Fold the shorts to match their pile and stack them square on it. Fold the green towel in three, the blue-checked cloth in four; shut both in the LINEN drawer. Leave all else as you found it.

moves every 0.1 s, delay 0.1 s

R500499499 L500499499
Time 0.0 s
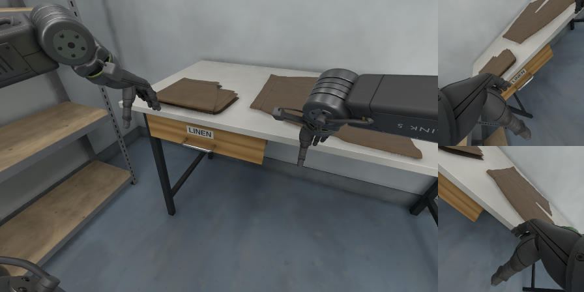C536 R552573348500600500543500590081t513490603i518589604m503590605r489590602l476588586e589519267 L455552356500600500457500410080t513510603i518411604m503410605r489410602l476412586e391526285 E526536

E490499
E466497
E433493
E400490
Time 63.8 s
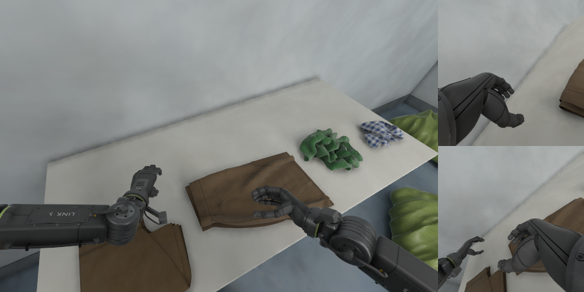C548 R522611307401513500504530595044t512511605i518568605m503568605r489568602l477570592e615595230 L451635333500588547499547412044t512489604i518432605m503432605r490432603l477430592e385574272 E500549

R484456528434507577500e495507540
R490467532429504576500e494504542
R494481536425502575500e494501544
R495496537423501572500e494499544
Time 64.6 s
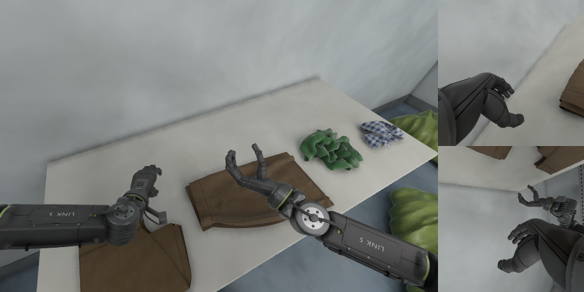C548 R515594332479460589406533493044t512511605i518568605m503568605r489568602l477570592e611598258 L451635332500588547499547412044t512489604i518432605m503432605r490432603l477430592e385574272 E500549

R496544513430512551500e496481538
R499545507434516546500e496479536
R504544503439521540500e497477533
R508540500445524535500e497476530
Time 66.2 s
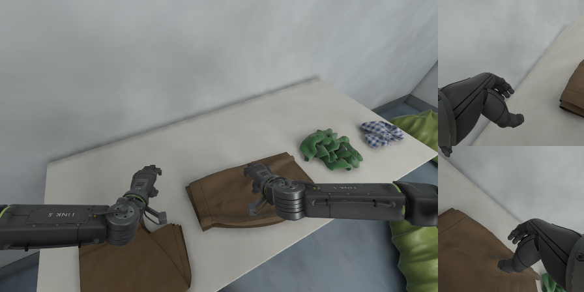C548 R525636334492597525469474591044t512511605i518568605m503568605r489568602l477570592e607577286 L451635332500588547499547412044t512489604i518432605m503432605r490432603l477430592e385574272 E500549

R494501496499503500500t500499500i500501500m500501500r500501500l500501500 L503499503498507501500t500501501i500499501m500499500r500499500l500499500
R490503494498505500500 L505499506497512502500
R487504492498506500500t501498500i500501500m500502500r500501500 L506500508496515502500t501502500i500499500m500498500r500498500l500498500
R486505491498507500500i500501500m500501500r500501500 L508501509495517503500
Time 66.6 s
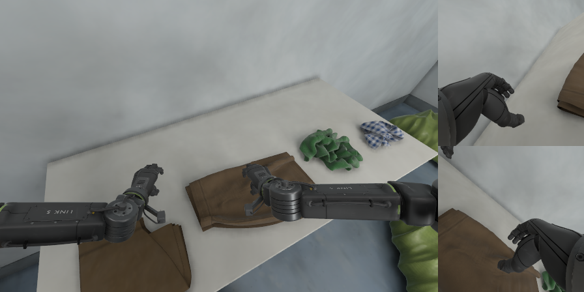C548 R523637333492597524472475593045t512511605i518568605m503568605r489569602l476571592e605578287 L452635333502589545492545411045t512490605i518431606m503432605r490431603l477430592e384572272 E500549

R485505491498508500500i500501500m500501500r500501500l500501500 L508501509495518503500i500499500
R485505491498508500500i500501500r500501500 L509501509495519503500t500501500m500499500
R485505491498508500500t500499500i500502500m500501500r500502500l500501500 L509502509494519503500t500502500i500498500m500499500r500498500l500499500
R485506491498507499500e479511510 L509503508494518504500m500499500
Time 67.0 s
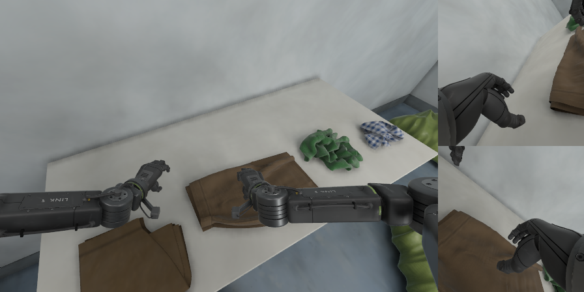C548 R519638331494597522479477595047t513509605i518569605m503569605r489570602l476572592e599583290 L454636336507592539474539412048t513491604i518430606m503430605r490430603l477428592e383569272 E500549

R481506489498506500500t500498500m500502500l501501500e474497521 L508503508495518504500m500498500l500498500
R474505486497504502500e457458548 L507502506496516503500i500499500
R487504492498505501500e445422561 L506502505496513502500
R499503498499506498500e450428548 L505502504496511501500
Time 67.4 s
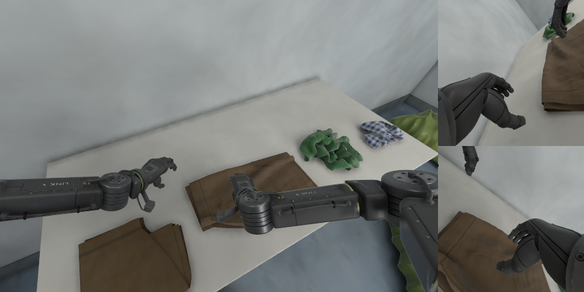C548 R511641326495598519488480597050t513508605i518571605m503571605r489571602l477573592e589582297 L458637340511595530451531419051t513493604i518429605m503428605r490428603l476426592e384565276 E500549

R503503500499507497500i500501500r500501500l500501500e455447530 L505503504496511502500t500501500i500499500m500499500r500499500
R495504496498507498500e453464520 L508502505496514502500
R490505492498507499500t500499500i500502500m500501500r500502500l500501500e447471516 L509503505496516503500t500502500i500499500m500499500r500498500
R487506492498508499500i500501500r500501500e448476512 L510504506495518503500
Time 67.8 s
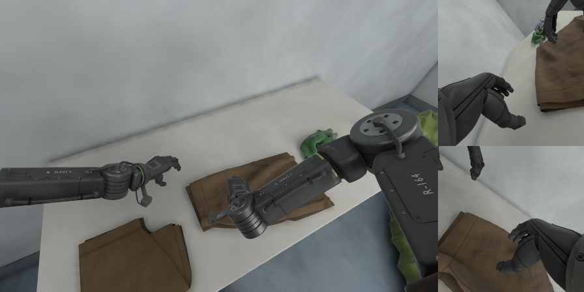C548 R510643325498598518494482598051t513507605i518571605m503571605r489572602l477574592e572561311 L460639341513596523439526425053t513493605i518428605m503428605r490428603l477426592e387561280 E500549

R486506492498508499500t500498500i500501500m500502500r500501500l500501500e454484507 L509506506495518504500t500502500i500498500m500499500l500498500
R486507491497508499500e457490503 L509506506495518504500m500499500
R486507491497508500500i500501500r500501500e463493501 L509505505495518504500m500498500r500499500
R486507490497508500500e465497499 L510505504495518504500t500501500
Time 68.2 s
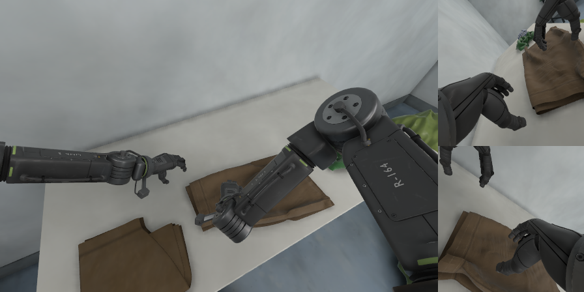C548 R505645323500599516504484599054t513506605i518572605m503573605r489573602l477575592e555555314 L463641343514598514423520439056t513495605i518426606m503427605r490426603l476424591e394554289 E500549

R486506490498508500500e468498498 L510506504496519504500
R485506490498508500500e471501497 L510507504497519503500
R484506490497508501500e474504496 L510508503498519503500
R482506489497508501500e473504495 L511508502499519503500
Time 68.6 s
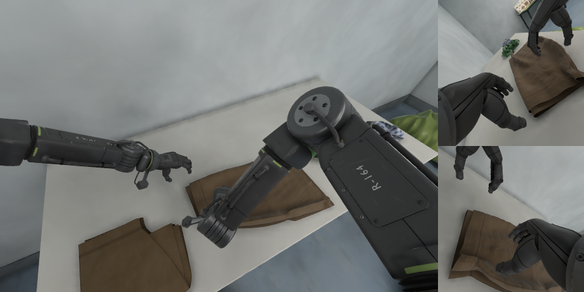C548 R500648319502599513513487598055t513506605i518573605m503573605r489574602l477575592e543554313 L466643345512599506411514457057t513496605i518426605m503425605r490425603l476424591e403550297 E500549

R482506488497508501500e475503495 L512510502500519503500
R482506489497508501500e476505494 L513511501500519503500e521514512
R484507489497508501500e479507494 L512513501500519503500e520518510
R486509490497508501500e482509494 L510515501500519503500e519524509
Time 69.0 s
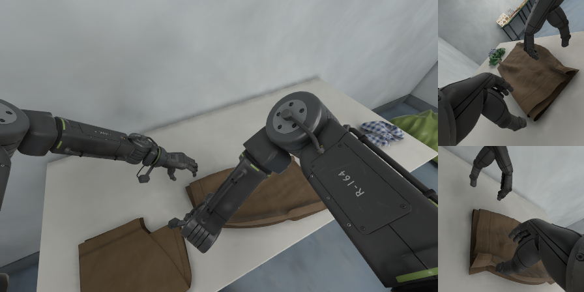C548 R493650316502600509523491597055t513506605i518573605m503573605r489574602l477575592e534555311 L470647346510599503403510479057t513496605i518426605m503425605r490425603l476424591e411551302 E500549

R489511492498508500500e486511495 L509518500499519503500e520526507
R492513494498508500500e490514495 L507520500500519503500e519528505
R495517496498507501500e495519496 L505524500500516502500e519532503
R498524498e500525496 L503529500e514537498
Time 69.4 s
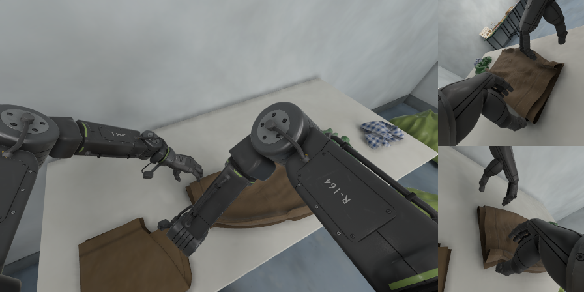C548 R489654313502600506533494594055t513506605i518573605m503573605r489574602l477575592e529559309 L472653346507600500400507503057t513496605i518426605m503425605r490425603l476424591e418560305 E500549

R500529499e503530495 L501531499500504501500e510537495
R501528499500500500500e503531494 L501529499
R501522499e504524495 L500522498
R501512499
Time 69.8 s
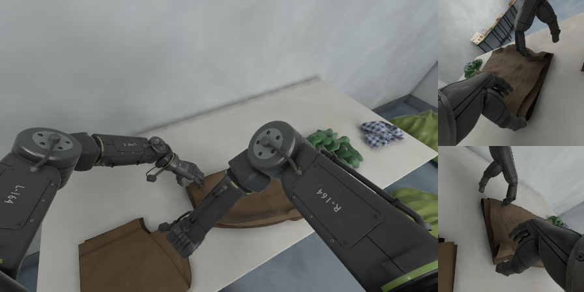C548 R488663312502600504536495593055t513506605i518573605m503573605r489574602l477575592e529569307 L473663347505600499401505511057t513496605i518426605m503425605r490425603l476424591e422571304 E500549

hold
hold
hold
L501499499
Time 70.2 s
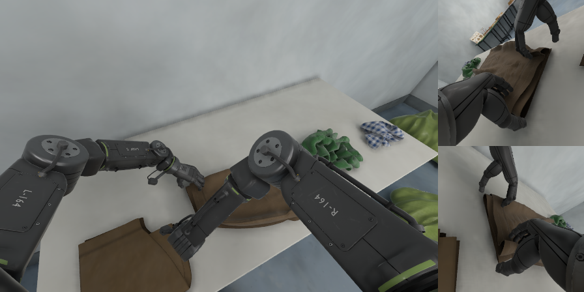C548 R488667312502600504536495593055t513506605i518573605m503573605r489574602l477575592e529572306 L473667346505600499401505511057t513496605i518426605m503425605r490425603l476424591e423574304 E500549

hold
R502499500
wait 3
R501501499 L501501499
R501503499 L501503499
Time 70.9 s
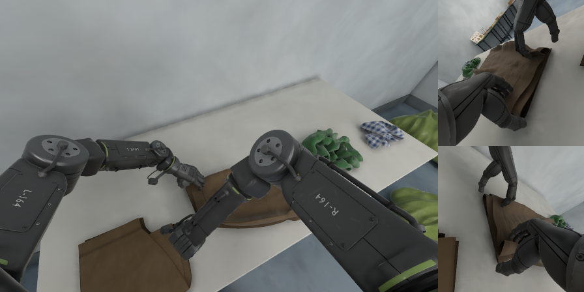C548 R488666313502600504536495593055t513506605i518573605m503573605r489574602l477575592e530572306 L473667347505600499401505511057t513496605i518426605m503425605r490425603l476424591e423574304 E500549

R501506499 L501505499
R501507499e503510498 L501506499
R501507499e505510498 L501506499
R501506499 L501506499
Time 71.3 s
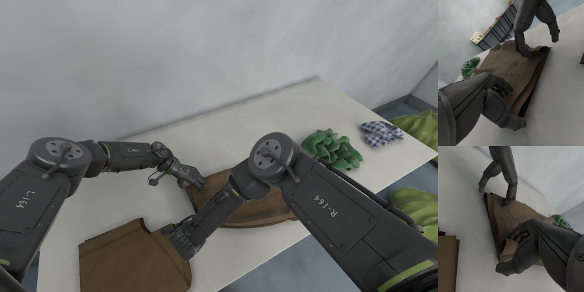C548 R488668313502600504536495593055t513506605i518573605m503573605r489574602l477575592e530574306 L473668347505600499401505511057t513496605i518426605m503425605r490425603l476424591e424576304 E500549

R501505499 L501505499
R501504499 L501504499
hold
hold
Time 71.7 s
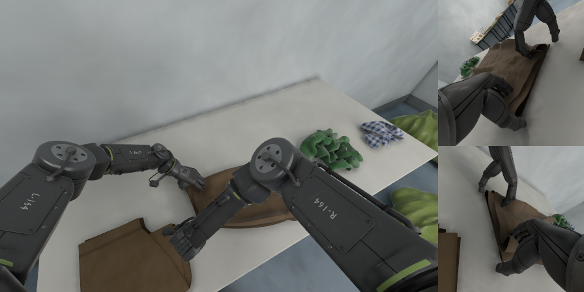C548 R488670313502600504536495593055t513506605i518573605m503574605r489574602l477575592e530576305 L473670347505600499401505511057t513496605i518426605m503425605r490425603l476424591e425578303 E500549

hold
Li499499500
R501501500i500499500r500496500l500496500 Lt500497500i499501500m500501500r500505500l501505500
Rt500508500i500495500m500497500r500494500l500494500 L502500499t500489500i500505500m500503500
R502501501t500501500i500498500m500498500r500498500l500499500 L503500499t500496500i500504500m500505500r500503500l500503500
Rt500503499i500496500m500496500r500499500l500500499e504504500 L503500499t500488499i500507500r500504500l500502500
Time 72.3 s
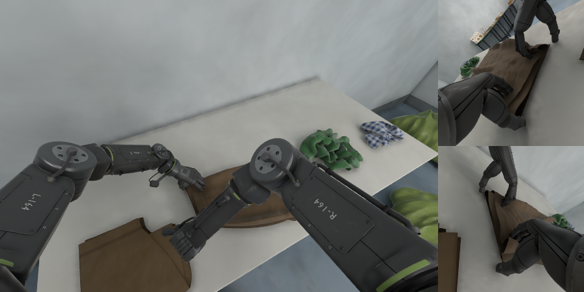C548 R488670313502600505536495593055t513506605i518573605m503573605r489572602l477572592e530576305 L473671347506600499401506511056t513494605i518426605m503426605r490428603l477427592e425578303 E500549

R502501501t500503499i500495500m500495500r500497500l500498500 L503501499t502473494i499516498m500509499r500505500l500504500
R502501501m500495500 Lt504461486i499524496m500513498r500505500l500505500
R502501501t501516498i499490499m500495499r500495500l500496500 L502501499500499502500t503468486i499523495m500515497r500507500l500507500
R502501501t502532491i499481497m500490498r500495500l500495500 L502501499t501487494m500512498r500509500l500509500
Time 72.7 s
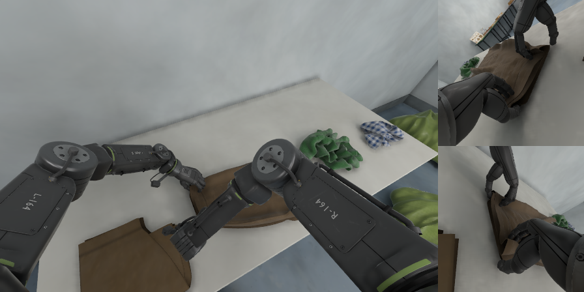C548 R488670314502600505536495593046t513511604i518569605m503569605r489568602l477569592e531577306 L474671347506600499401506511016t515466600i517439604m503435604r490434603l477432592e426578304 E500549

R501501501t504541483i499475494m500486497r500495500l500495500e506503500 Lt500499500i500511497m500507499
R501501501t503531485i499477494m500487497r500493500l500494500 L501501499t498511506i500504500m500501501r500502500l500501500
R501501501499500500500t502514494m500489498r500491500l500491500 L501501499501500501500t497521508i500498501m500498501r500499499
R502501501t500504500i500488498m500492500r500492500l500492500 L502501499t497523508i500496502m500497502r500498499l500497500
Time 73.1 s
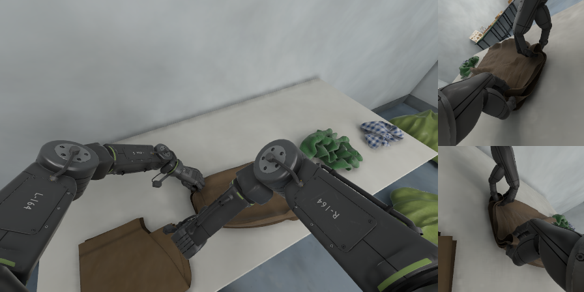C548 R488671315502600505536495593002t515542596i518554603m503559603r489563602l477564592e532578306 L475671347505600499401505511000t516457596i517444604m503443603r490442603l477441592e426578304 E500549

Rt500500501i500491498m500495500r500494500l500494500 L502501499t498517505i500498501m500499502r500501500l500501500
R502501501t499497503i500493499m501496500r500495500l500495500 L503501499500500501500t499508502i501498501r500501500
R502501501t500497502i500495499r500495500l500496500e505504500 L503502499t500500501i500499501r500504500l500505500
R502501501499500501500t499496503i500497500m500498501e506505500 L503502499t501487497i500503499m500501499r500506500l500506500
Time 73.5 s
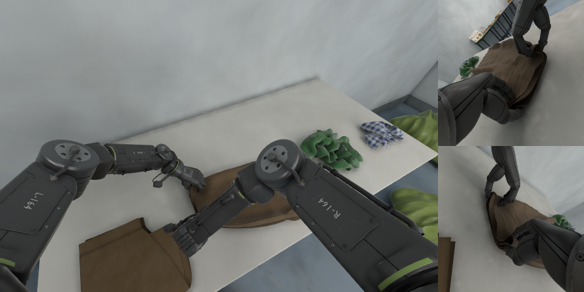C548 R489671315502600504536495593002t514539599i517552604m503554604r489553603l477554592e533578306 L475671347504600500401504511025t512481605i517444605m503443605r490441602l477440592e426577304 E500549

R502501501t500504499i500495499m500497500r500497500l500498500e505505500 L503502499500500501500t503473491i500510497m500504498
R502502501t500506498i500494499l500498500e504503500 L504502499t505463482i499517494m500508497l500503500
R502502502t502515493i499490497m500495499r500497499l500498500e503503500 Lt504469481i499518493m501508497r500502500
Rt502517492i499489496m500494498l500498500e503503500 L502501499500500502500t504475485i499518493m501508498r500502500l500502500
